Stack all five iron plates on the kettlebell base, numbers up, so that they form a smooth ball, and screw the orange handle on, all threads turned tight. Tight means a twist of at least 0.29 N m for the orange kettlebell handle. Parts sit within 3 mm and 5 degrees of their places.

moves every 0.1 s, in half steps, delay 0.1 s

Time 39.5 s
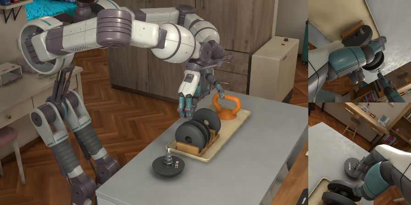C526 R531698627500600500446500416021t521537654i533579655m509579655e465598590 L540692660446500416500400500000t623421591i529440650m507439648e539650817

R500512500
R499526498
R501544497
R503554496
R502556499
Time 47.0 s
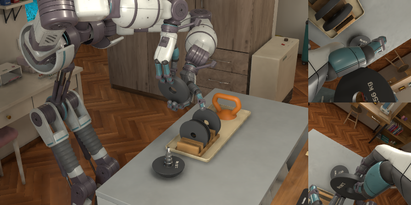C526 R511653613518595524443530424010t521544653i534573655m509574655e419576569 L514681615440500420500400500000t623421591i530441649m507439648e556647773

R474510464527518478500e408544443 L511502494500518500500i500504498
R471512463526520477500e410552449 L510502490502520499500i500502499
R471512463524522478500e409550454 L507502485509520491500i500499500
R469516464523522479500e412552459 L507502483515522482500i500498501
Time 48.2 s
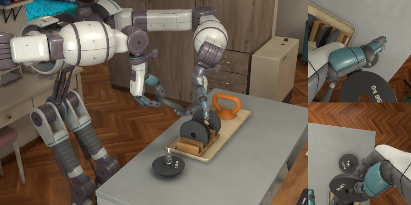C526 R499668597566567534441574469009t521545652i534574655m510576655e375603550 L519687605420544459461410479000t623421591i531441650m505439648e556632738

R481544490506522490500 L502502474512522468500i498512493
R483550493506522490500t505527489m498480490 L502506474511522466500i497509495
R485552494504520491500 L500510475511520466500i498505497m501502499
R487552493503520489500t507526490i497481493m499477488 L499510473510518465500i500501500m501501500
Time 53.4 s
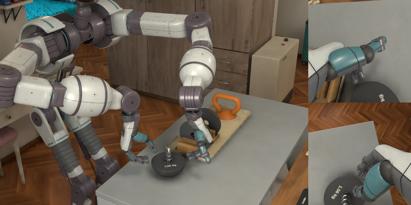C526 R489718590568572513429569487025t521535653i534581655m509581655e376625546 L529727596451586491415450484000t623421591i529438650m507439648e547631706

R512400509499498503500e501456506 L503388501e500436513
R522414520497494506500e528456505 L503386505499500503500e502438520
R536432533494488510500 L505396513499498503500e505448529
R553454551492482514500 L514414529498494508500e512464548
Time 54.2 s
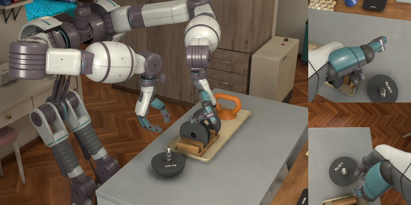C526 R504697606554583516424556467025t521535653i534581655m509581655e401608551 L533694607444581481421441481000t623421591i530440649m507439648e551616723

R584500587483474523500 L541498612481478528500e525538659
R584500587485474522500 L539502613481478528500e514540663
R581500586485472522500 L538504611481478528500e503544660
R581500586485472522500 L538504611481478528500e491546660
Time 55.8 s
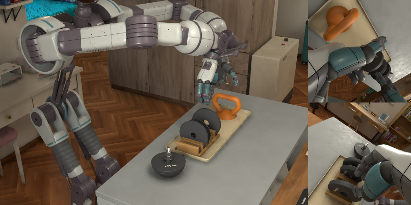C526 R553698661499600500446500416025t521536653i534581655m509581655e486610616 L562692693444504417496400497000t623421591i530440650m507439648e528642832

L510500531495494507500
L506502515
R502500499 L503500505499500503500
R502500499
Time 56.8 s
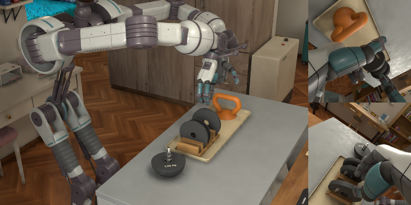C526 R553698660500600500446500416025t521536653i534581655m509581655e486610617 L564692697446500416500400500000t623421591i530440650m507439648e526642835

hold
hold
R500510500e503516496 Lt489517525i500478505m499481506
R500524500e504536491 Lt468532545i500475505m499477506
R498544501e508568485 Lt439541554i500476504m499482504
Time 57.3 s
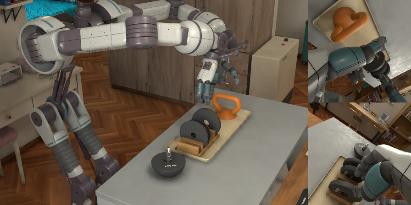C526 R553700660500600500446500416025t521536653i534581655m509581655e487613616 L563692697446500416500400500000t619429604i530430652m506430652e526642835

R498556501e506584481 Lt410535539i500487501m500486501
R498562501e504592482 Lt428522519i500494500
R499554498e501582486 Lt458511505m500494501
R498548501e499576489 L500500500
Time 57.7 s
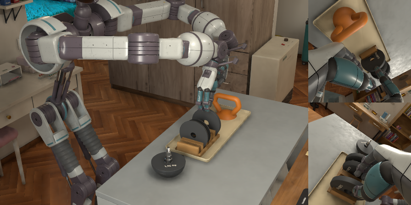C526 R553710660500600500446500416025t521536653i534581655m509581655e488630612 L564692697446500416500400500038t528470653i530412655m506412654e526642835

R498548501e499572494 Lt498502500
R498552501e500556500 Lt498501500
R498556501e502544504
R500546500e503536505
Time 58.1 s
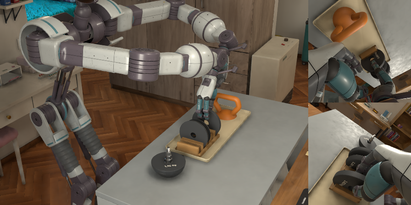C526 R553720660500600500446500416025t521536653i534581655m509581655e487642612 L564692697446500416500400500042t522473653i530411654m506411655e526642835

R500534500e498534501
R500516500e497520499
hold
hold
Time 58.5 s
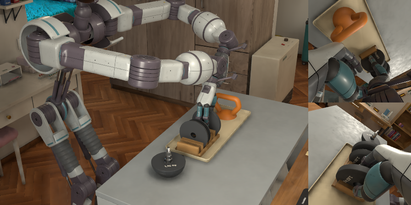C526 R553726660500600500446500416025t521536653i534581655m509581655e487646612 L564692697446500416500400500042t521473653i530411654m506411655e526642835

hold
hold
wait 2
L502500499
hold
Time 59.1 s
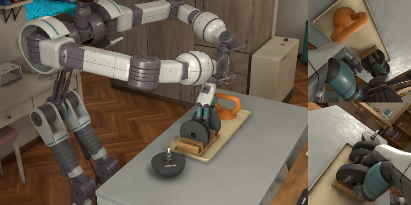C526 R553726661500600500446500416025t521536653i534581655m509581655e487646612 L564692697446500416500400500042t521473653i530411654m506411655e526642835

hold
hold
Rt500503500i500495500m500496500
Rt500504500i500494500m500495500
Ri500494500m500495500
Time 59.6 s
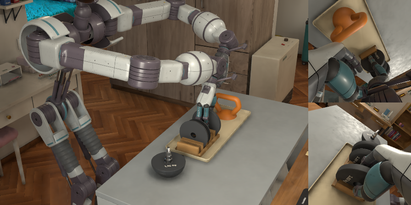C526 R553726660500600500446500416022t521537653i534579655m509579655e487646612 L564692697446500416500400500042t521473653i530411654m506411655e526642835

Rt500504500i500494500m500495500
Rt500504500i500494500m500495500
Rt500504500i500499499m500495500
Rt500504500m500500499
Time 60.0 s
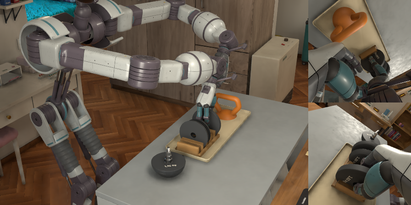C526 R553726660500600500446500416010t521542653i534573656m509573655e487646612 L564692697446500416500400500042t521473653i530411654m506411655e526642835

Rt500504500m500501499
Rt500504499i499496499m500496498
Rt502515495i498489497m499489496
Rt502520492i498486496m499486495
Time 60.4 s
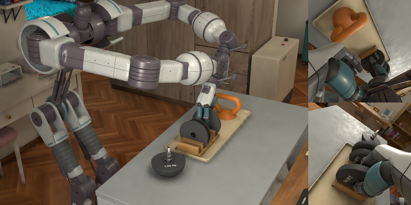C526 R553726660500600500446500416007t521546653i533573655m509573654e487646612 L564692697446500416500400500042t521473653i530411654m506411655e526642835

Rt503522491i498486495m499486494
Rt503525490i498485495m499486494
Rt503527489i497484494m498485493
hold
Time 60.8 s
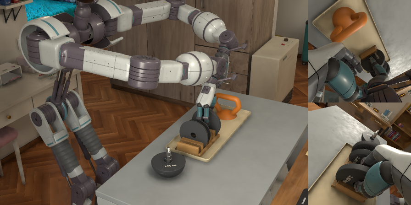C526 R553727660500600499446499416004t522547652i534572655m509571654e487647612 L564692697446500416500400500042t521473653i530411654m506411655e526642835

hold
R501494502
R501488502
R502480504
R502470504 L498500501
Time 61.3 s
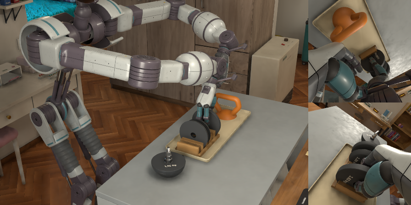C526 R553726660499600499446499416004t521547652i533572655m508572655e487646612 L564692697446500416500400500042t521473653i530411654m506411655e526642835

R502454504t504527488
R499442503
R499412503e498442492
R501392502e500418496 L497498499
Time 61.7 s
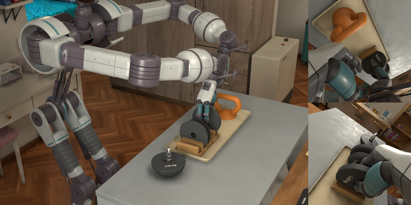C526 R553720660499600499446499416004t521547652i533572655m508572655e487641611 L564692696446500416500400500042t521473653i530411654m506411655e526642835

R504372503e497394499 L493492495
R499372503e496388505 L485488485
R488368495e484362504 L476476468
R476372486e472348504 L465466453
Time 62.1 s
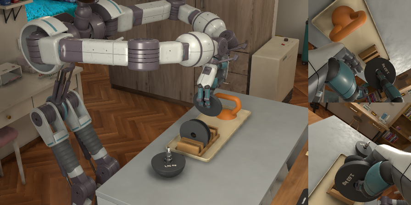C526 R553701661500600500446500416000t521550651i533570654m508569654e487626611 L563691695446500416500400500042t521473653i530411654m506411655e526642835

R458380473e454336500 L457456442e510496490
R442392465e440338499 L456456440e515492482
R431400458e428346494 L455454438e522488474
R427412458e428384480 L455454438
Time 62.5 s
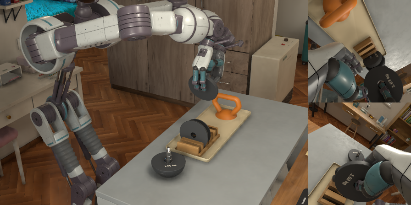C526 R544678655500600500446500416000t521550651i533570654m508569654e475588611 L555683683446500416500400500042t521473653i530411654m506411655e530640830

R435424460e434424467 L457456442
R446438468e448454467 L461460446
R464454476e464472476 L471470459
R479466486e476482486 L484480475
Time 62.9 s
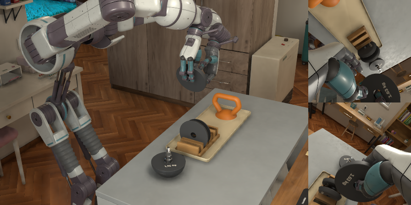C526 R533667649501600500446500416000t521550651i533570654m508569654e466578605 L547675672446500416500400500042t521473653i530411654m506411655e534639826

R491478496e490492494 L491490491
Re496494500 L496496500
hold
hold
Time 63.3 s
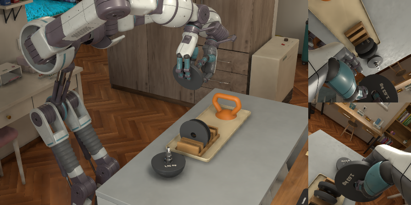C526 R530664647500600500446500416000t521550651i533570654m508569654e463576603 L545672669446500416500400500042t521473653i530411654m506411655e535638824

hold
hold
hold
R496488502 L496498502
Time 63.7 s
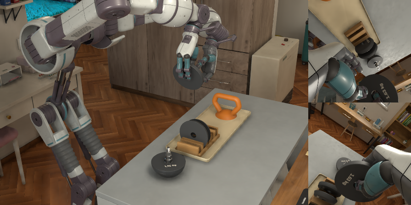C526 R530664647500600500446500416000t521550651i533570654m508569654e463576604 L545672669446500416500400500042t521473653i530411654m506411655e535638824

hold
hold
hold
R494488494504500498500 L497498495
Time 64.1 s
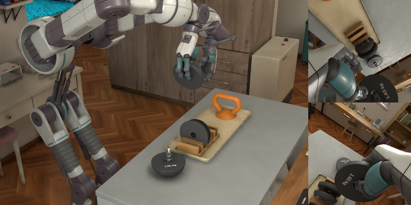C526 R530664647500600500446500416000t521550651i533570654m508569654e463576603 L545672669446500416500400500042t521473653i530411654m506411655e535638824

R491488487507500496500 L495498487
R484490470512502493500 L489498472502502499500
R479492457517506489500 L485498456504506498500
R473496442521512484500e431510419 L487498439504512495500
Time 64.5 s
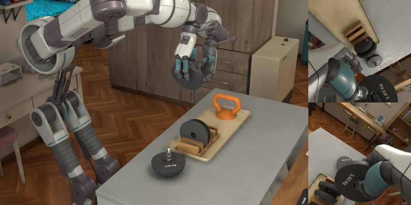C526 R528664642504600507445508417000t521550651i533570654m508569654e457577595 L543672664445501417500400499042t521473653i530411654m506411655e538638819

R468498433524518482500e421516413 L489500426506518494500
R466502430524524482500e411518412 L493504420508522493500
R465504432523526480500e413524420 L494506419508526493500
R466504439522528481500e415526428 L495506421507528492500
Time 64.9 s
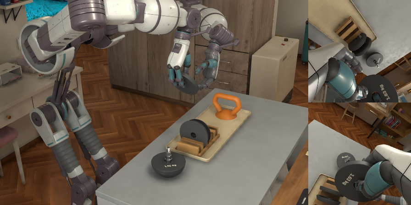C526 R523666631517597519437526427000t521551651i533570654m508569654e445580582 L542673651435506424496400495042t521473653i530411654m506411655e546637806

R468506442519528481500e415530432 L494510421507528492500
R469508444517528481500e417530440 L494512421509528491500
R469512447516528480500e416530446 L494516421509528491500
R470514448516530480500e416532450 L494518421506530490500
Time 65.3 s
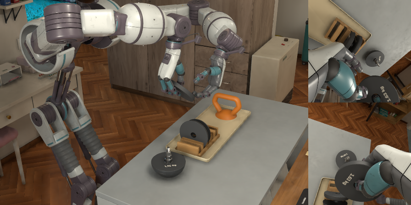C526 R518670618536589527428545447000t521551651i533570654m508570654e424587565 L540676633420515442488401490042t521473653i530411654m506411655e555636776

R470516448514530479500e416532455 L492520422506530490500
R469520451513528477500e416536459 L490524423505528488500
R470524453512528475500e416538464 L488528424505528488500
R469532455512528475500e415546465 L487536425503528489500
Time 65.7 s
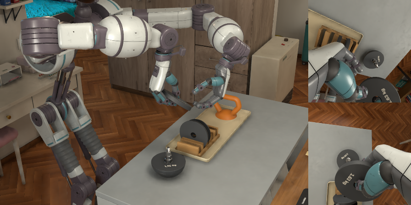C526 R514676608555580525427560467000t521551650i533570654m508570654e407595556 L539682618411523461479403490042t521473653i530411654m506411655e557636751

R470536457511528474500e415546469 L485538426503526489500
R471544459510526472500e411550471 L485548431502524492500
R474550460509522470500e413556474 L485552435502522492500
R475564466508516468500e414566476 L486568446502516495500
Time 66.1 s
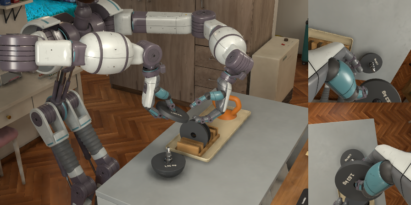C526 R510685599572566518435575485000t521551650i533571654m508570654e390605550 L536692605407529478472404493042t521473653i530411654m506411655e555639729

R477574471507512467500e421570481 L487572455500512496500
R481574481506506469500e432568485 L488578474
R487562489505502472500e447558490 L493566488
R490542499503500480500e465540494 L497550499e497524495
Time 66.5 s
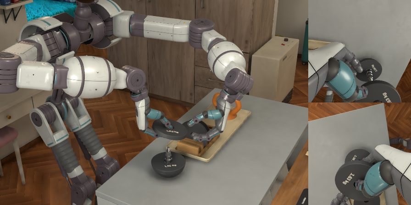C526 R508700593586549516451587492000t521552650i533571654m508571654e377618547 L534706598406531483470405494042t521473653i530411654m506411655e552646718

R493524504502500487500e476524497 L498532501
R497500504 L500504500
L497508504
hold
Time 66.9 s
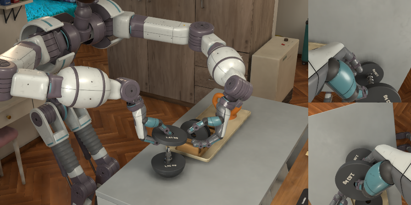C526 R507704594588544516456590493000t521552650i533571654m508571654e375622546 L534711598406531483470405494042t521473653i530411654m506411655e551647718

R499492503499498498500
hold
hold
hold
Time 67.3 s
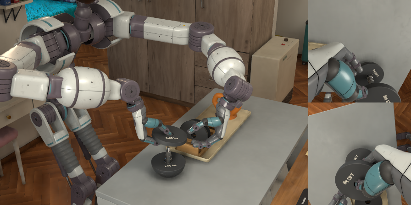C526 R508704594588544517457590492000t521552650i533571654m508571654e375622546 L534711598406531483470405494042t521473653i530411654m506411655e551648718

hold
L499498503
R499492503
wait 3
L491494500499500498500
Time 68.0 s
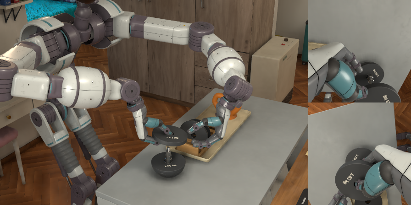C526 R508704594588544517457590492000t521552650i533571654m508571654e375622546 L534711598406531483470405494042t521473653i530411654m506411655e552648718

L484488500
L471482497500500496500
L461480496502500495500
L458482493
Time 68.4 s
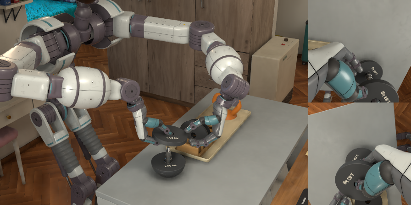C526 R508704594588544517457590492000t521552650i533571654m508571654e375622546 L529708597407533483467406494042t521473653i530411654m506411655e552645719

L460488494
L466494496
L476494497
L486496499
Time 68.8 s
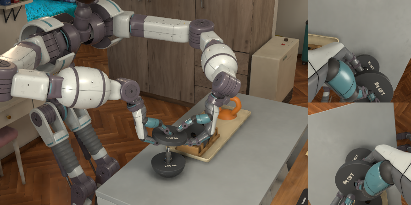C526 R508704594588544517457590492000t521552650i533571654m508571654e375622546 L522707596407534483467406494042t521473653i530411654m506411655e552645718

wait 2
L499498503
hold
Lt500496500i500503500m500504500
Lt500494500i500504500m500505500
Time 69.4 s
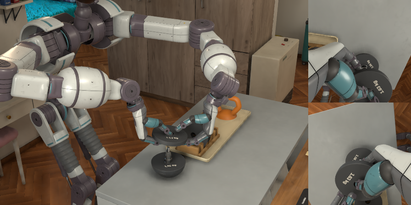C526 R508704594588544517457590492000t521552650i533571654m508571654e375622546 L522706596407534483467406494041t521473653i530412654m506412655e552645718

Li500504500m500505500
Lt500495500i500504500m500505500
Lt500496500i500504500m500505500
Lt500496500i500504500m500505500
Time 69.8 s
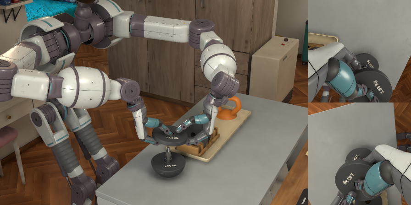C526 R508704594588544517457590492000t521552650i533571654m508571654e375622546 L522706596407534483467406494028t522466653i530417654m506418655e552645718

Lt500496500i500505500m500506500
Lt500495500i500505500m500506500
Lt500495500i500505500m500506500
Lt500495500i500505500m500501500
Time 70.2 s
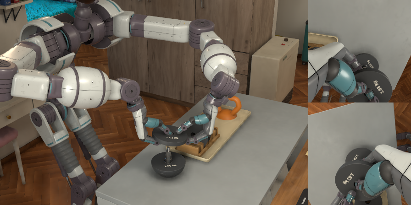C526 R508704594588544517457590492000t521552650i533571654m508571654e375622546 L522706596407534483467406494018t522462654i530423655m506424655e552645718

Lt500500499i500505500m500500499
Lt500493498i500504499m500504498
Lt501481494i500511496m500509497
Lt503469489i500517493m501512496
Lt504467487i500519492m501512495
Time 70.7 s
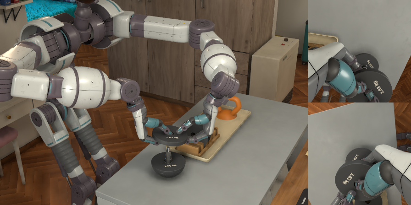C526 R508704594588544517457590492000t521552650i533571654m508571654e375622546 L522706596407533483467406494015t521460653i530425654m506425655e552645718

Lm501513494
hold
hold
hold
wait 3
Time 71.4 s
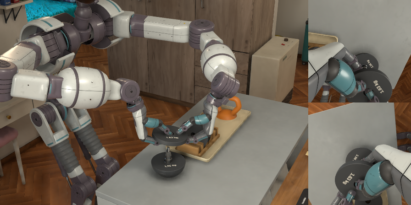C526 R508704594589543517457590492000t521552650i533571654m508571654e375622546 L522706596407533483468406494013t522459653i531426654m506425655e552645718

R496498502t502511496i499492497m500492496
Rt500499500i500499500m500499500
Ri500501500m500501500
L500496500
Rt500499500i500500499m500500499
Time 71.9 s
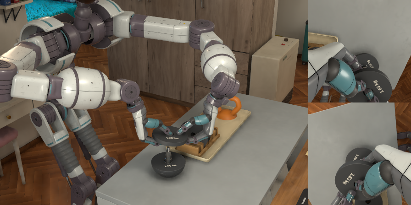C526 R508705594589543517458590492003t521551650i533574655m508574656e374622546 L522707596407533483468406494013t522458653i531425654m506425655e552645718

hold
Rt500494500i499502499m499502498
Rt500492501m500503498
Rt500491502i500502499
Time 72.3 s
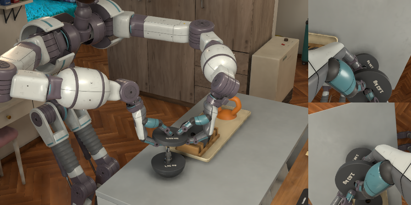C526 R508705594589543517458590493009t521548650i533578654m508578655e374623546 L522707596407533483467406494013t521457652i531425654m506424655e552645718

Rt500493503m501501499
Rt501495502i500499500 Lt505471489i498520492m500515493
Ri500497500m501498499
R501494502
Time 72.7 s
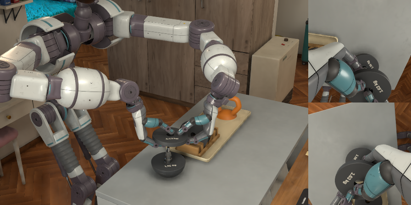C526 R508705594589543517458590493021t521539653i534582654m509580654e374623546 L522707596407533483467406494012t521457652i530425654m506424655e552645718

R501490502t500499500i500495500
R496488502497500504500i500495500m500497500 L496496502501500497500
R487490500498500505500i499494500 L494498501501500493500
R477494499498500508500 L494500501503500489500
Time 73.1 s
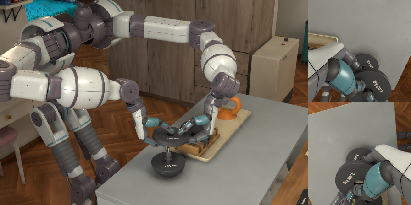C526 R507704594589543517458590492022t522538653i534581655m509580655e373622546 L522707596407534483467406494012t521457652i529425654m505424655e552645718

R471498497i499494499m500496499 L494500501504500486500e499470494
R469500497498500508500m500495498 L492500502503500485500
R469502497i499493498 L494500501503500485500
R469504497498502508500i499492498m499494497 L496502502503500485500
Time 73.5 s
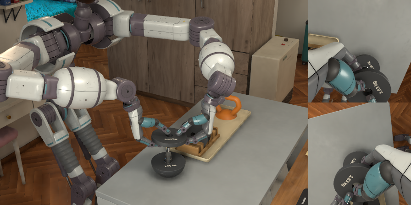C526 R503705593587546517455589492022t521538653i534581656m510581656e370623547 L521707596410540484461408493013t520457652i529425654m505424655e552641718

R470504496m499493497 L498502501503500485500
R476502497498500505500i499492498 L498500501502498487500t507472489m501517493
R481500499m499492497 L499498503503498489500
R487498500 L499498503
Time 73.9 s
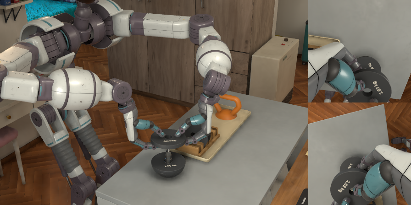C526 R498707592586549516452587491021t521538653i534580655m509581655e366624547 L520709595413547484453412492013t520457652i529424654m505423656e552638717

R491496500499500503500i498492498m499491497
Ri498492497
Ri499492497m500492496
Rm500492496
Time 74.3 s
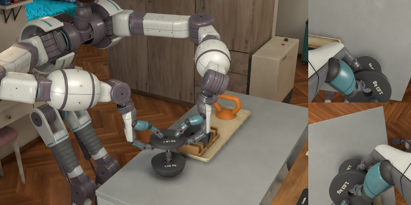C526 R497708592585549516451587491020t521538653i533578655m509579655e366624547 L520709595414548484452412491013t520457652i529424654m505423656e552637717

Ri499492498
R496498500m499492496 L503504501
R497506499 L504510500
R497516499 L504520500
